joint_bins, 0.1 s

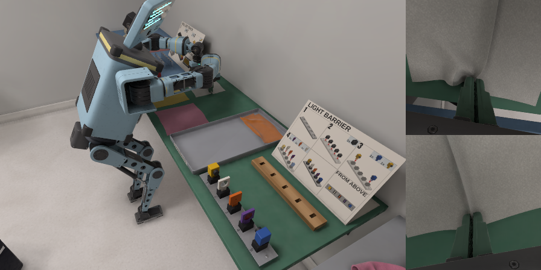R joints 118 -2 -94 58 -91 85 -25, 582 38 23, 0 -2 -100, 100 -7 0, 2. L joints 116 39 -90 83 -94 86 -50, 593 253 23, 0 0 -100, -100 5 0, 2. Torso joints 349. Base. Camera -133 -1275 830, 35 70 -62, 89 -45 0

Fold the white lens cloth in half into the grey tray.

132 128 130 128 130 132 128 0 132 128 130 128 131 133 128 2 128 128 128 128
